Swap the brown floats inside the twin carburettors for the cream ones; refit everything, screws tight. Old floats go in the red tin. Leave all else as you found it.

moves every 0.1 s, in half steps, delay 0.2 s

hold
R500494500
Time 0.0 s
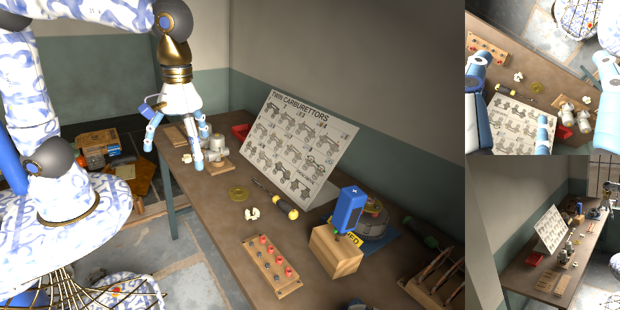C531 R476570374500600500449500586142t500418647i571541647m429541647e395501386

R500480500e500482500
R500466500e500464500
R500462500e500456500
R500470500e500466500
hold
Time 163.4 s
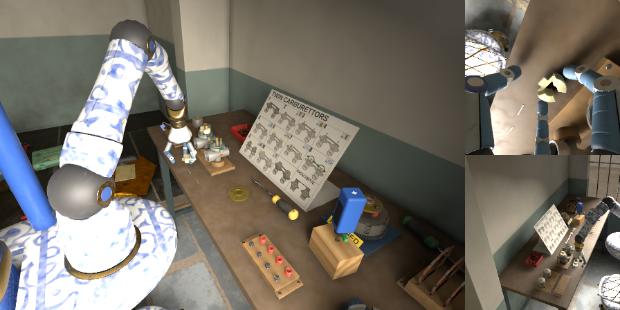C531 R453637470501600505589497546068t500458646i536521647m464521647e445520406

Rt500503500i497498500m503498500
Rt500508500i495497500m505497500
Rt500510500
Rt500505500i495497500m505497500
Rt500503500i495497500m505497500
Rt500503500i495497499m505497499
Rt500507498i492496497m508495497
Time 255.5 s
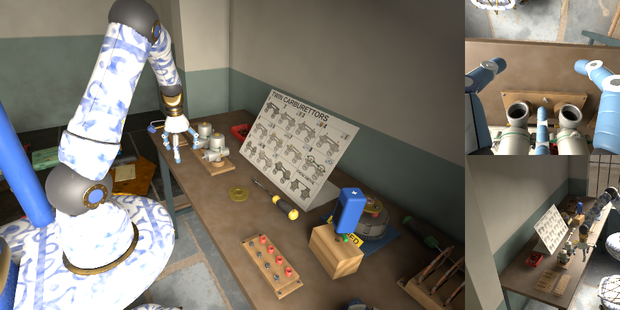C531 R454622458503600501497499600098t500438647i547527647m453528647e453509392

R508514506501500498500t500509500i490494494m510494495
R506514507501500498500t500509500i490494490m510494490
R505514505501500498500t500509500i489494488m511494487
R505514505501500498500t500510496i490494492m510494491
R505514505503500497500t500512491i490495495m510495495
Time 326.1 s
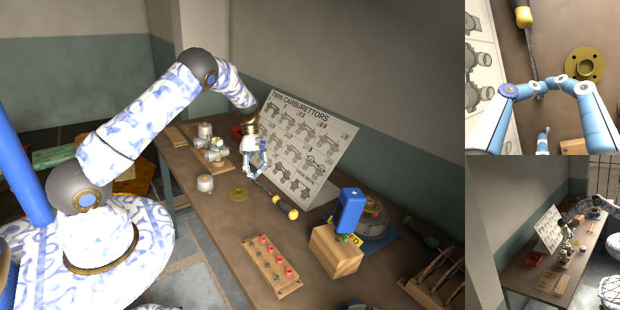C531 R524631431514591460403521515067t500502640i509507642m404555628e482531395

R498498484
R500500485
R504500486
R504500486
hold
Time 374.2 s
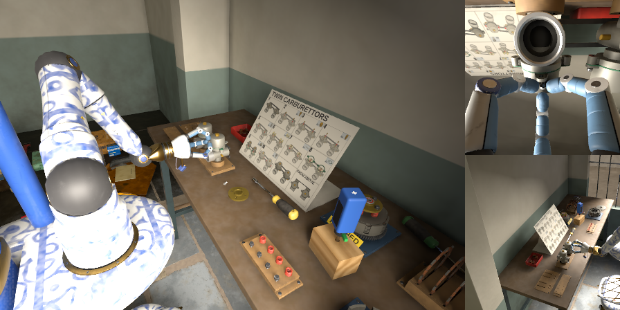C531 R483611459588501548459450576013t500486633i513508633m488507633e392538414

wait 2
Rt500503500i498498500m503498500
Rt500505500i496497500m505497500
Rt500505500i496497500
Rt500500499i499500500m505497500
Rt500501499i499499499m503498499
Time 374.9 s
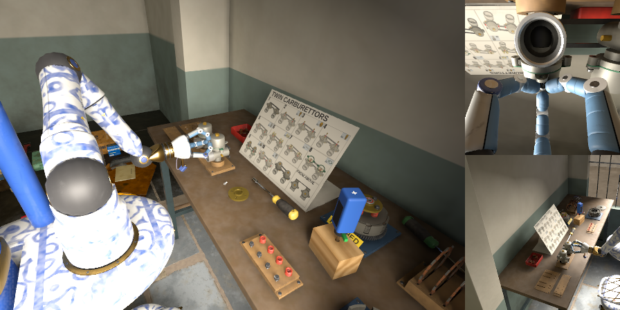C531 R483611459588500548459450576006t500489633i510506633m491505633e392539414

Rt500503498i496498497m503498497
Rt500504498i495497496
hold
Rm503499498
Rt500502499
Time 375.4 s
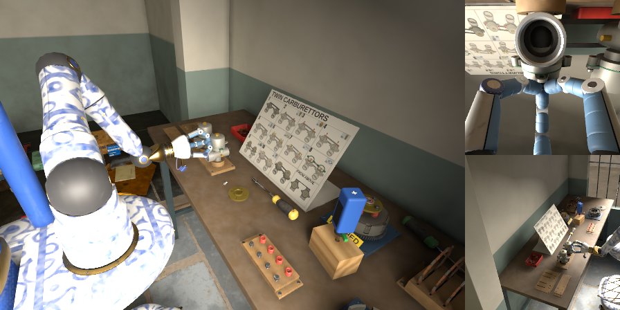C531 R483611459588500548459450576003t500491632i510506632m493504632e392539414

hold
hold
R499498498
R499496498
hold
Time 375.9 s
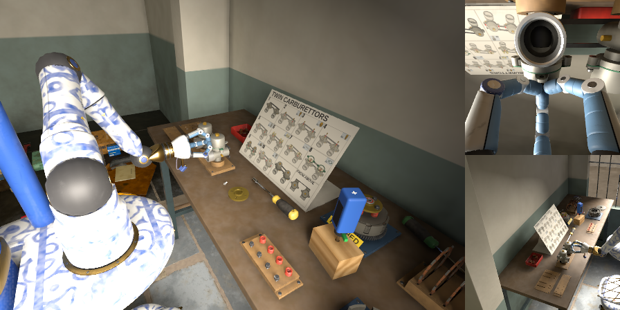C531 R483611459588500548459450576003t500491632i509506632m493504632e392538414

hold
hold
R498498499498500499500
R498498499495500497500
R499496498491500498500
R499494498487500497500
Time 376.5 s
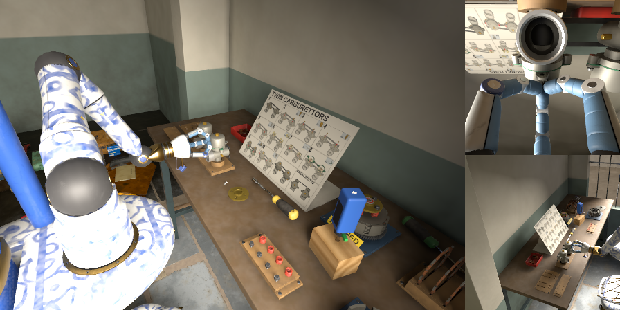C531 R483610459588500548458452577003t500491632i509506632m493504632e391538414

R498494499486500496500
R498496499487500497500
R498496499491500498500
R500496500493500498500
R500498500
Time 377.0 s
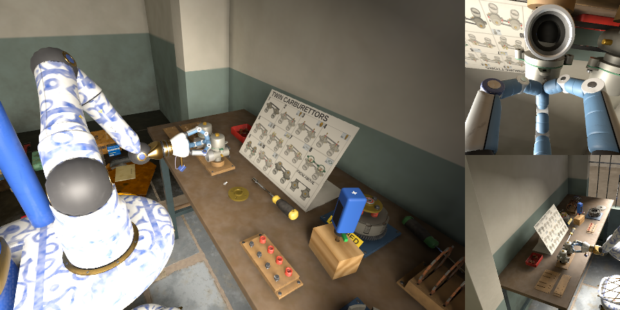C531 R482609459588504548457462582003t500491632i509506632m493504632e391535412

hold
hold
R500502500
R500506500499500498500
R499506498498500499500t500502500i496496497
R499506498498500499500
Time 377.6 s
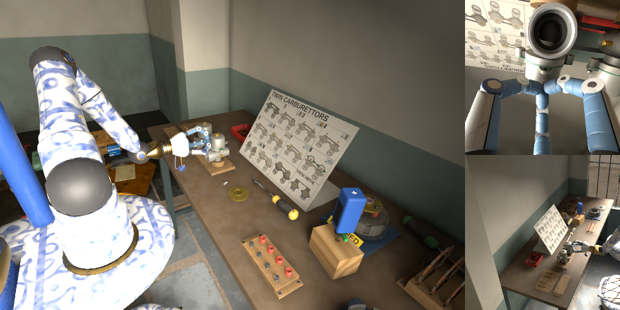C531 R482609459588504548457464583003t500491632i509506632m493504632e391536412

R501506498498500499500
R502506499497500497500
hold
hold
hold
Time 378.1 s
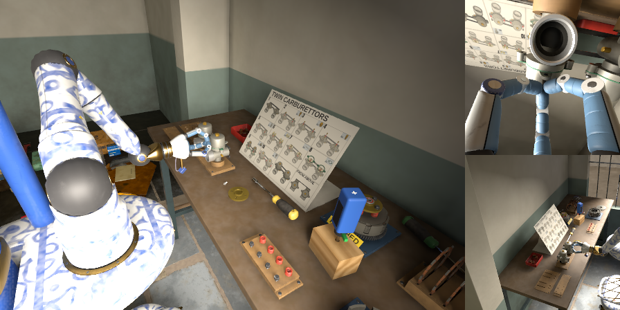C531 R482611458588503548456467583003t500491633i510505633m493504632e391537413

R498500499
hold
hold
hold
R502502499
hold
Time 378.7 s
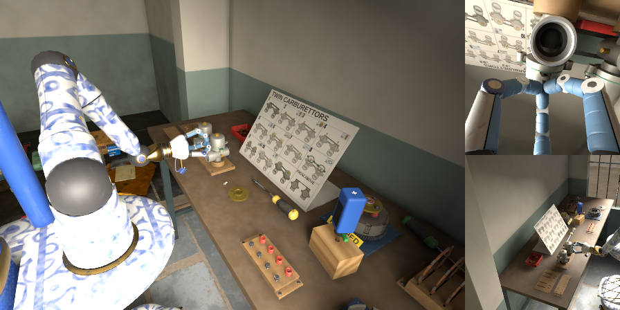C531 R482611458588503548456467583003t500491633i510505633m493504632e390537413

R500502500
hold
hold
R501498502
R501496502
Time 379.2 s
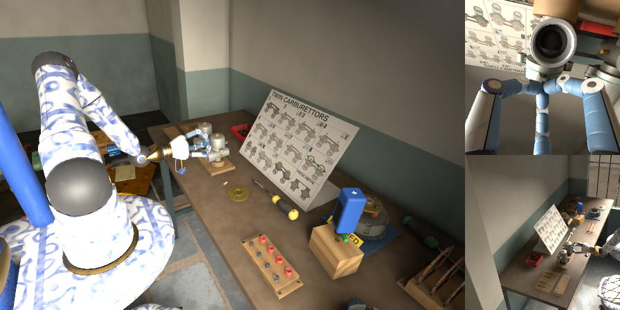C531 R482612458588503547456467584002t500491633i510505633m493504632e390538413

hold
hold
hold
R500498500502500501500
R500498500505500503500
R500498500509500504500
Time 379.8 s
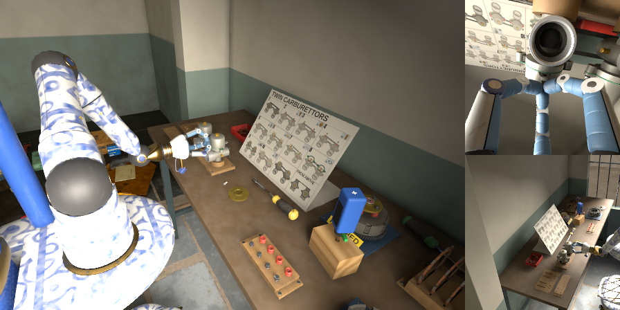C531 R482611459588503548456466583003t500491633i510505633m493504632e391537413

R501496498512500505500
R501496498510500507500
R501496498510500506500
R500498500507500504500
R500498500505500503500
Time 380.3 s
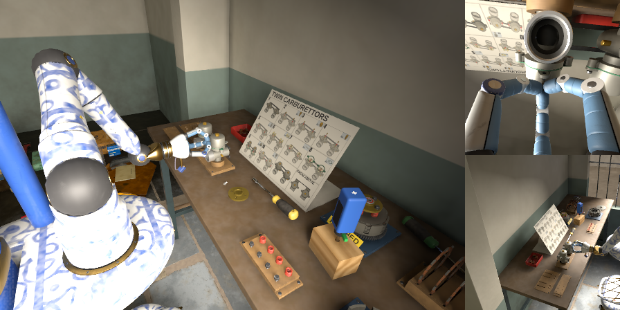C531 R482610458588503548458457580003t500491633i510505633m493504632e392536413

hold
hold
hold
R498502499t500502498i495498496m502499498
R498506499
R498506499
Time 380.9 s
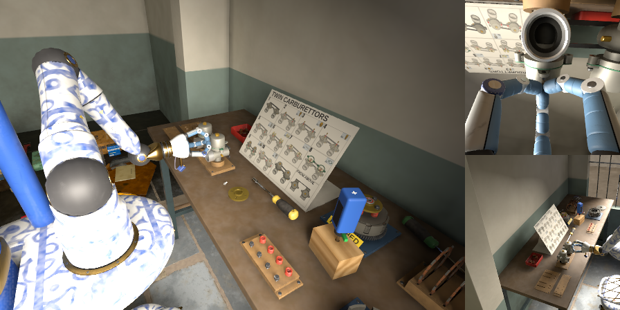C531 R482610458588503548459454579002t500491633i510505633m493504632e392536413

R500504500
R500504500
R500504500
hold
R502502499
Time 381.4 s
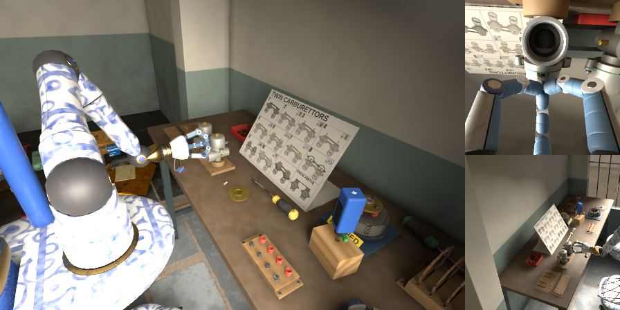C531 R482612458588503548459454579003t500491632i509505632m493504632e391537413

hold
hold
hold
R500496500
R500494500
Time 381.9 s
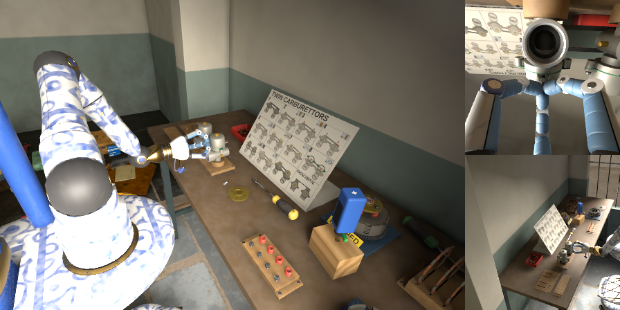C531 R482612458588503548459454579003t500492632i509506632m492505633e391538413

R502494499
hold
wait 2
Rt500501500i496497497m504499498
R500502500
hold
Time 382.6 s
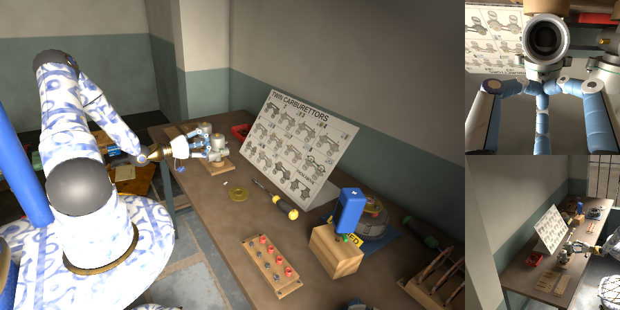C531 R482611458588503548459454579003t500491632i509505632m492505633e392537413

R502504499
R502504499
R500504500
R500502500
hold
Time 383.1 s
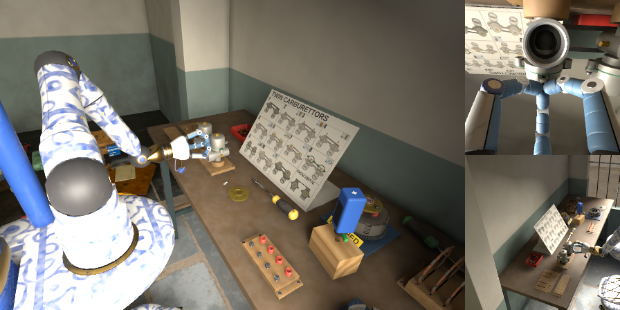C531 R482612458588503548459454579003t500491632i509505632m493505632e392538414

hold
R500500500
R500502500
hold
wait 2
Ri497498498m503498498
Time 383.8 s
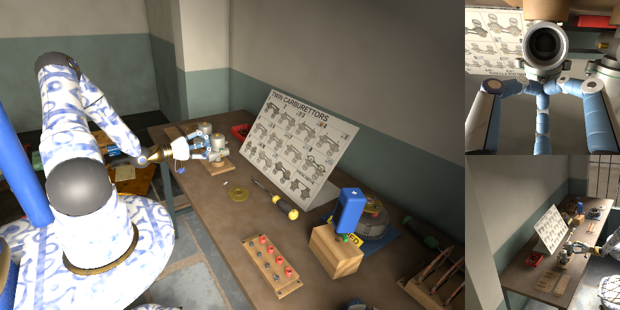C531 R482613458588503548459454579003t500491632i509505632m493505633e392538414

Rt500501500i499499499m501499499
Rt500499500i501500500m499500500
Rt500498500i501501500m499501500
Rt500497500i502501500m498501500
Rt500497500i503501500m498502500
Rt500494500i506503500m494504500
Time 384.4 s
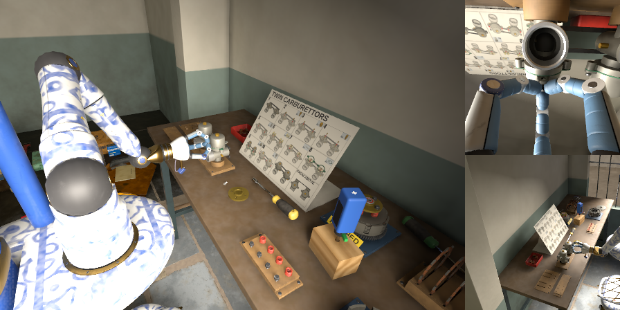C531 R482613458588503548459454579006t500489632i510506632m491505633e392538414

Ri507503500m495503500
hold
Ri501500500
Ri499499501
hold
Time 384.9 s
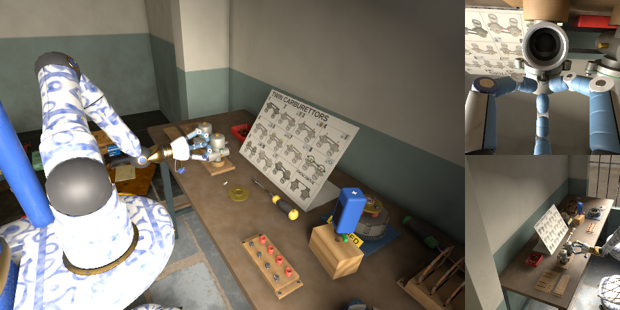C531 R482613458588503548459454579018t500483632i516509633m486509633e392538414

hold
R493498496i499500500
R485494492
R482490488
R480486489
R476472490
R474460489501500502500
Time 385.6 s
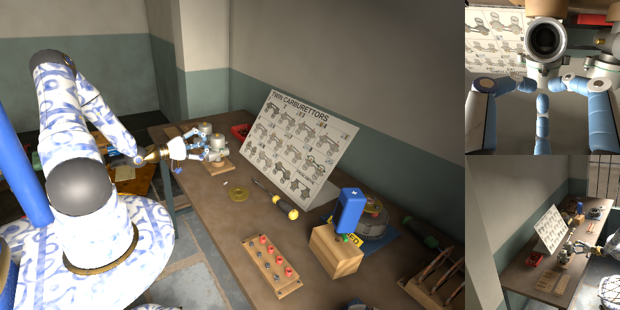C531 R478611456588503548458454579018t500483632i515509633m486509633e390535411

R476460494501496510500
R476466505500490521500
R481472514501484533500
R483476519504478545500
R484478523503474549500
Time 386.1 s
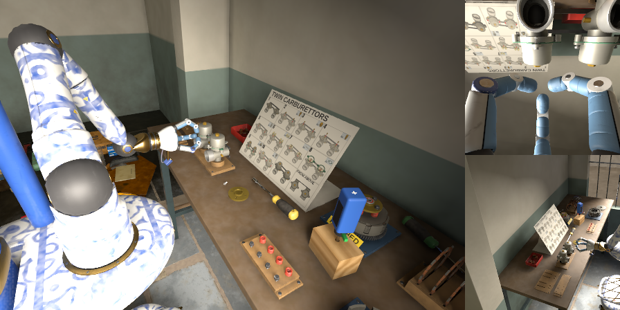C531 R472602457583516554461448576018t500483632i515509633m486509633e395517398

R484480525504472551500
R487480527506472550500
R490482525508472550500
R496482522508472550500
R500484516505472548500
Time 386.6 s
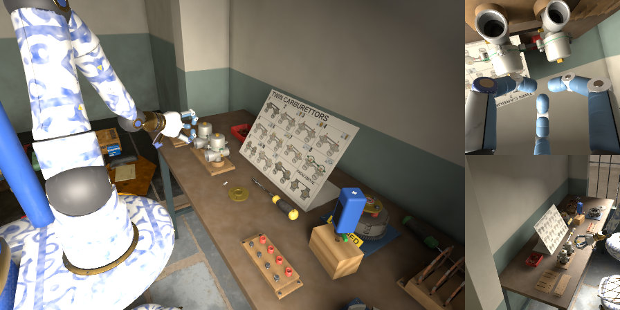C531 R467598464552545572473428564018t500483632i515509633m486509633e418499380

R508486512492476540500
R513488509481482528500
R512490505479488514500
R511496501485494504500
R505498503488498501500
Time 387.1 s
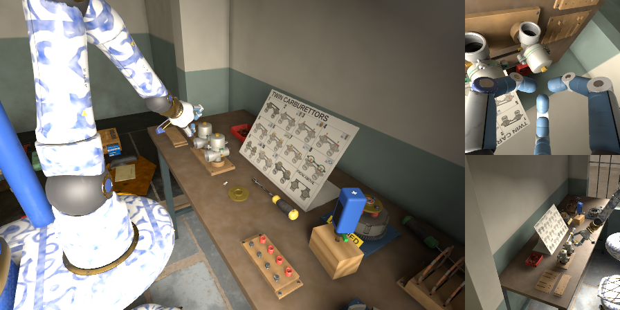C531 R467595467521563574485427567018t500483632i515509633m486509633e431495370

R503498503488498501500
R504498501490498501500
R504504499488498501500
R504504501488496501500
R509498502489498499500
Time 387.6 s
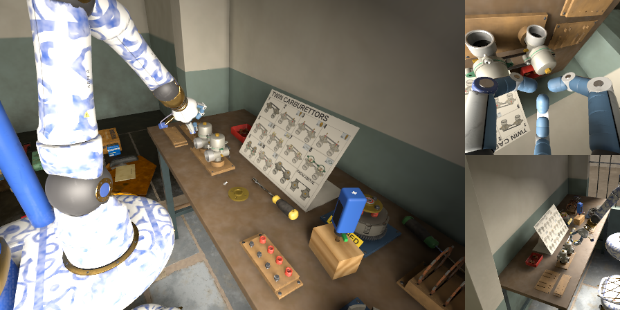C531 R468595467519572567484435574018t500483632i515509633m486509633e435495369

R509498502489498499500e553504487
R504498501487496499500e563508487
R517494501476494503500
R525492499460490507500
R533492499451486510500
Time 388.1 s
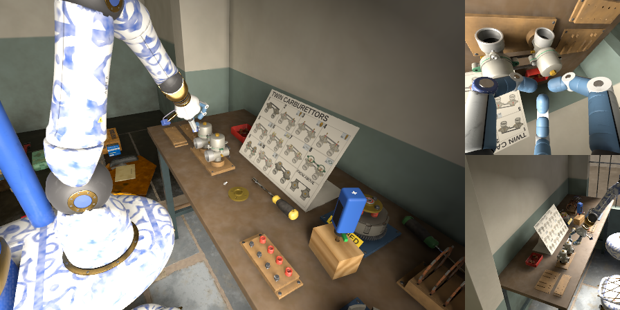C531 R471595468518580557481446582018t500483632i515509633m486509633e451497366

R535494499447484511500
R535496499445484511500
R537500498445484511500
R538510494455478510500
R541520491471472506500
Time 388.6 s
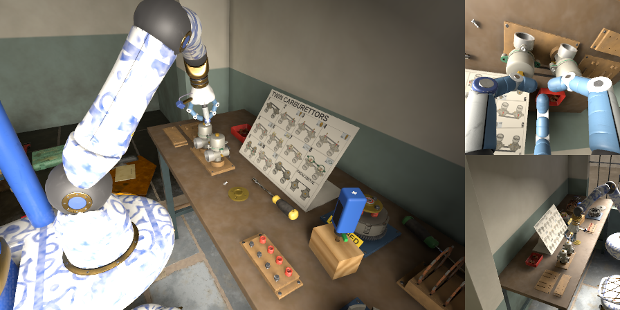C531 R481593466504599514472488595018t500483632i515509633m486509633e474512378

R537524490484472502500
R526524491494478500500
R515516494498486499500
hold
hold
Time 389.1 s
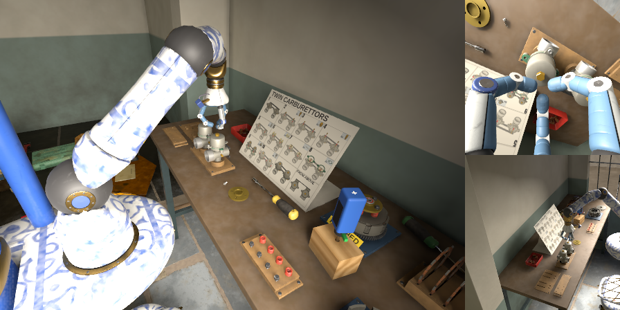C531 R489599463499600500452500588018t500483632i515509633m486509633e481521384

R498500501
Rt500496504i504502503m496502503
R500500500t500481513i518510513m482510513
Rt500456517i538522517m461522517
Rt500449510i547527510m453527510
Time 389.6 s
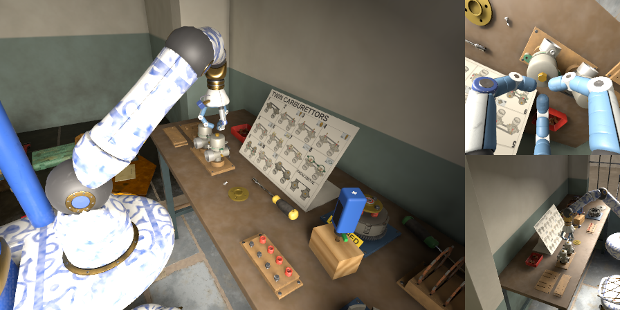C531 R489599463500600499452500588030t500477638i520511638m480512638e480521384

Rt500460502i539523501m461522501
Rt500475497i522513496
Rm491505497
hold
Rt500501499i500500499m500500499
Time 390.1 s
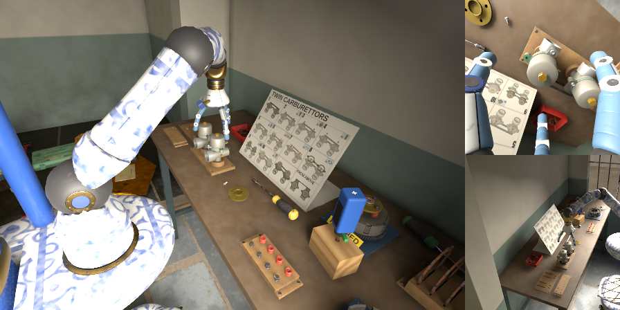C531 R489599463500600499452500588142t500419647i570541647m430540647e480521384

Rt500509500i494497500m505497500
Rt500512500i490494500m510494500
Rt500511500i490494500m510494500
Rt500507500i491494500m509495500
Rt500505500i490494500m509495500
